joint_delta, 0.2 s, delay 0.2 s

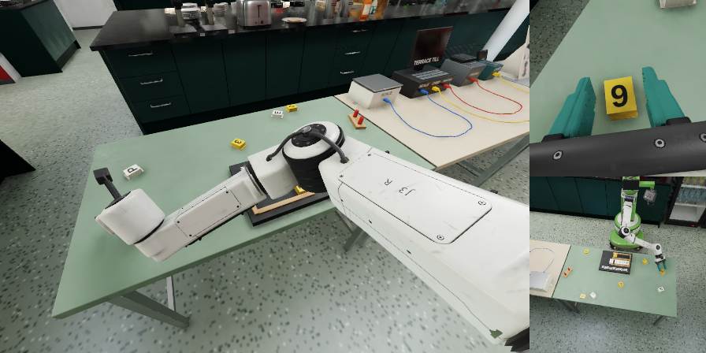R joints 12 77 -113 90 16 -51 -90, 951 350 56, 71 35 -61, 45 -89 0, 52. Torso joints 374. Base. Head -29 47. Camera 512 156 495, 60 -33 -73, -48 -87 0

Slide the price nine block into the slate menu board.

R485466492448471527508500
